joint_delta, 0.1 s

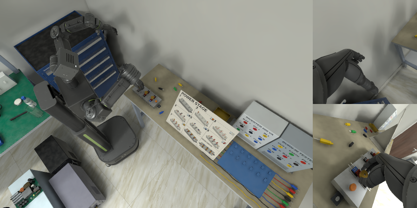R joints 117 -2 -130 106 96 -81 161, 440 -41 67, 0 0 -100, 42 -91 0, 19, tips 10 24 104, 18 54 105, 2 56 105, -10 50 102, -23 52 92. L joints 147 78 -118 119 90 -81 40, 449 332 312, 0 0 -100, -100 0 0, 81, tips 13 10 103, 18 -89 104, 3 -90 105, -11 -90 102, -24 -88 86. Torso joints 676. Base. Camera 173 -792 1211, 22 42 -88, 82 -57 -7

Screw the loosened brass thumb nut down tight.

R498500502496508494501502t499499500i500502500m500500500r500503500l500503500 L501501500501500499500500 B500500500
